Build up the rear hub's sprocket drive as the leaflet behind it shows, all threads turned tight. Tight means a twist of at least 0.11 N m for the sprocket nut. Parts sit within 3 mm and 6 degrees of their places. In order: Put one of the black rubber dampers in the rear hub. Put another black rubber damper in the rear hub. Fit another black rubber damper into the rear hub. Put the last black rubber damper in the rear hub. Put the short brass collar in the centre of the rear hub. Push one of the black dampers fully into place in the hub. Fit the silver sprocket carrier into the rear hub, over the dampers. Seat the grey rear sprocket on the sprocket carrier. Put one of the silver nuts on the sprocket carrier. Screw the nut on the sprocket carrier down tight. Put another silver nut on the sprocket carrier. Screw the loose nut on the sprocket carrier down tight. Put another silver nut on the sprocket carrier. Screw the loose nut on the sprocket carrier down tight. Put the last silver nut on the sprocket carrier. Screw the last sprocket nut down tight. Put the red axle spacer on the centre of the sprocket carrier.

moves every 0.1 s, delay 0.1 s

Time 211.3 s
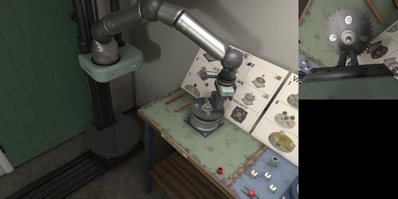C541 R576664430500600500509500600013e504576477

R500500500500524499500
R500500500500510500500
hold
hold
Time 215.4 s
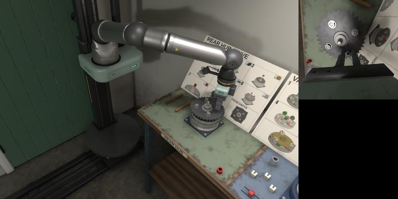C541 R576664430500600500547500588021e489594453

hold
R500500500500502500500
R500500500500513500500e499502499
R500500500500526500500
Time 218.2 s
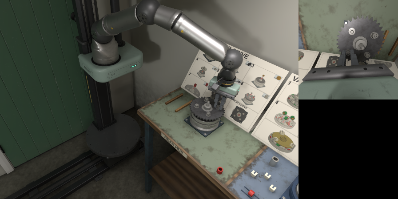C541 R576665430500600500428500569013e501577472

R500500500500558500500
R500500500500556500500e506499508
R499500500500546499500
R499500500500533499500
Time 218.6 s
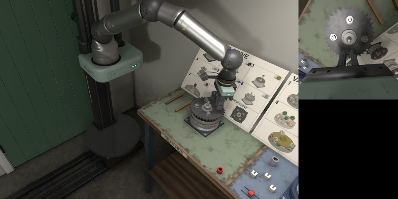C541 R576665430500600500507500600013e504576477

R500500500500518500500
hold
hold
R500500500500499500510
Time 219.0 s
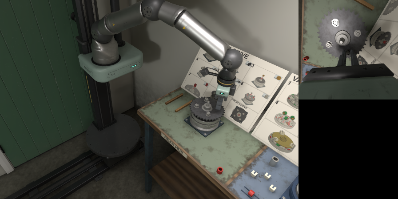C541 R576665430500600500538500592013e505576479

hold
R500500500500500500500
hold
R500500500500498500500
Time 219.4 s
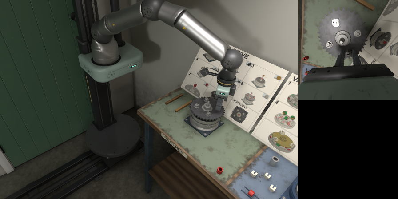C541 R576665430500600500538500593023e505576479

R500500500500488500500
R500500500500474500500
R500500500500459500500
R500500500500448500500
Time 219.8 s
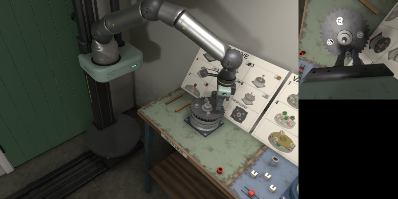C541 R576665430500600500518500598023e505576478

R499500500500443501500
R500500500500441501500e491504488
R501500500500441500500
R500500499500442500500
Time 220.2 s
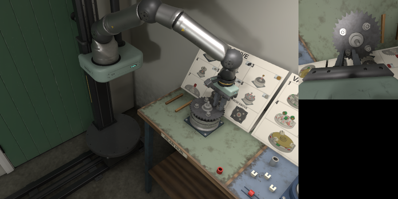C541 R576665430500600500439500579023e502577473

R500500500500442500500
R500500500500442501500
R499500500500441501500e492506489
R500501501500441500500
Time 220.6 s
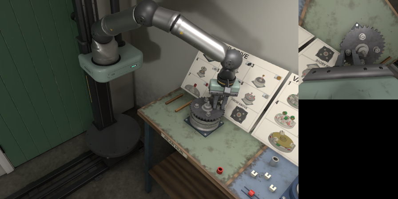C541 R576664430500600500400500501023e499579469

R500501500500442500500
R501500500500442501500
R500500500500442501500
R500500500500442500500e492507489
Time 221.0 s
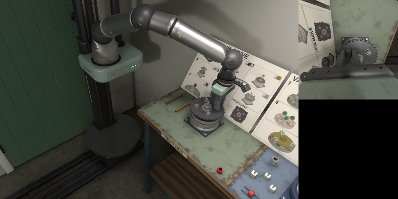C541 R576665430500600500437500422023e496582465

R500500501500441500500
R500501500500442500500
R500500500499442500500
R500499500499442500500
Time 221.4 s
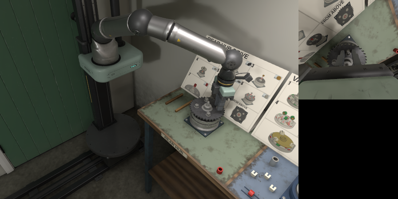C541 R576665430500600500521500402023e493585460

R500500500500441501500e496510492
R500501500500441501500
R500500500500442500500
R500500500500442500500e496509493
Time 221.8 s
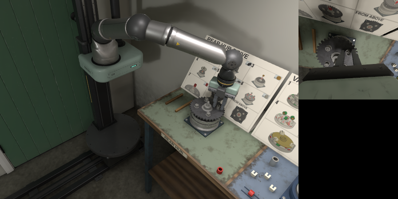C541 R576665430500600500590500456023e491588457

R500500499499442500500
R500501500499441500500
R500500501500441501500e497509495
R500500500500444501500
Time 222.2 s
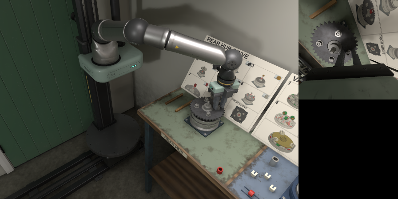C541 R576665430500600499591500542023e490591455

R500500499500454500500
R500500500500467500484
R500501500500483500500
R500500500500495500500
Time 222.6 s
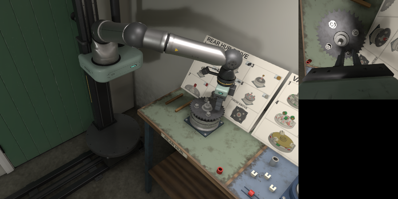C541 R576664430500600500542500591021e489594453

R500500500500499500500
R500500500500502500500
R500500500500513500500
R500500500500526500500e500499501
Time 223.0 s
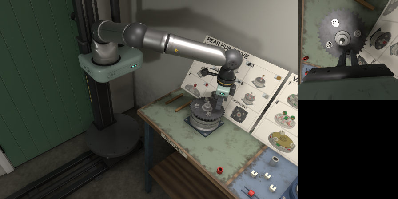C541 R576665430500600500539500592013e489594453

R500500500500541500500
R500500500500552499500
R500500500500557499500
R500500500500558500500e503494505
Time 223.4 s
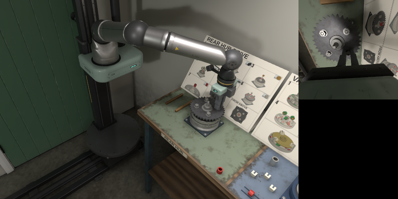C541 R576665430500600500583500555013e490592454

R500500500500558500500
R500500500500559499500
R500500500500559499500
R500500500500558500500e503495505
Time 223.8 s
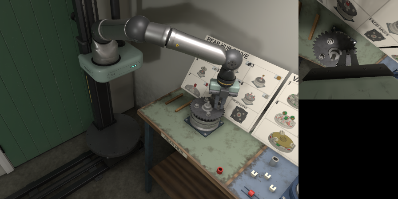C541 R576665430500600499595500469013e491588457

R500500500500558500500
R500500500500559499500
R500500500500559499500
R500500500500558499500
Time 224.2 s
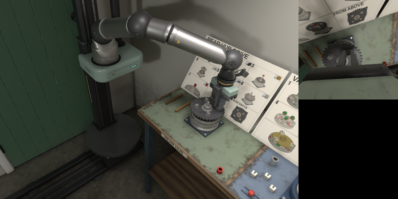C541 R576665430500600500536500407013e493585460

R500500500500558500500
R500500500500559500500e505495507
R500500500500559500500
R500500500500558499500
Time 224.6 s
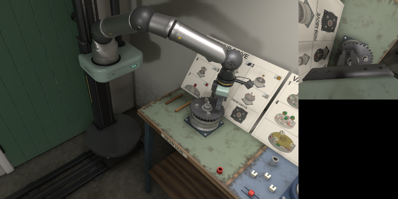C541 R576665430500600500449499414013e495582463

R500500500500558499500
R500500500500558499500
R500500500500559500500
R500500500500559500500e505497508
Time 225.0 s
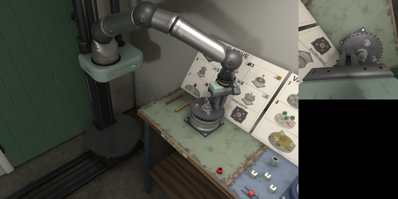C541 R576665430500600500401500486013e498579468

R500500500500558499500
R500500500500558499500
R500500500500558499500
R500500500500558499500
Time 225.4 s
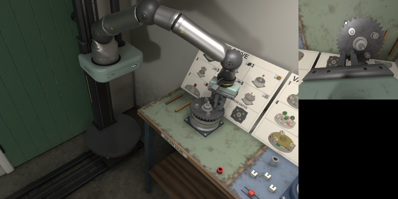C541 R576665430500600500427500569013e501578472

R500500500500559500500
R500500500500557500500e506499508
R500500500500546499500
R500500500500532499500
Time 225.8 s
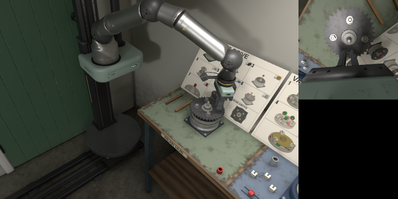C541 R576665430500600500508501600013e504576477

R500500500500517500500
R500500500500506500500
hold
hold
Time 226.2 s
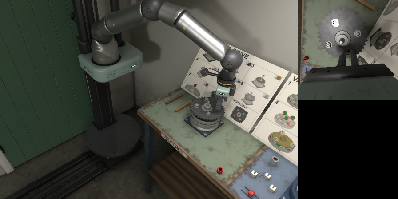C541 R576665430500600500538500593013e505576478

R500500500500500500510
hold
hold
hold
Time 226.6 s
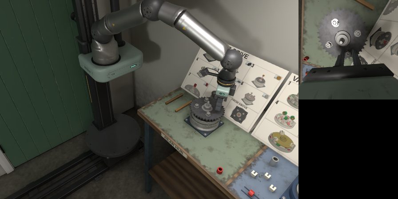C541 R576665430500600500538500592023e505576478

R500500500500493500500
R500500500500481500500
R500500500500466500500
R500500500500452500500
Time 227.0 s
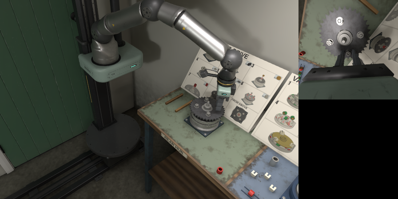C541 R576665430500600500518500598023e505576478

R499500500500445501500
R500500500500442501500
R500500500500442500500e491504487
R500500500500442500500
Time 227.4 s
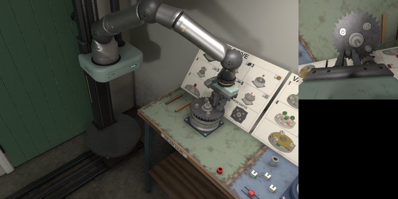C541 R576665430500600500439500579023e502577474

R500500500500441500500
R501500500500441501500
R500500500500442501500
R500500500500442500500e492505489
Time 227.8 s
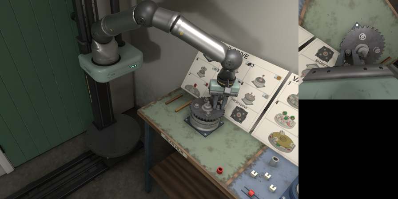C541 R576665430500600500400500501023e499579469

R500500500500442500500
R500500500500442501500
R500501501499442501500
R500501500500442500500e493507490
